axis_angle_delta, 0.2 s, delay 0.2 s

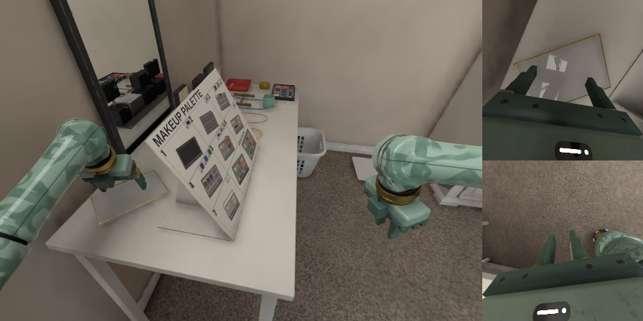R 428 -412 54, -2 -27 -96, -100 1 2, 28. L 721 180 43, 33 -4 -94, -15 -99 -1, 95. Base. Camera 211 -22 488, 76 -19 -62, -25 -97 0

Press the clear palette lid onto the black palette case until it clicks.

right position: 0.0 0.0 0.0
left position: 0.2 -1.3 0.0; rotation: -0.05 0.07 -1.00 0.8
base: 0.1 0.2 0.9
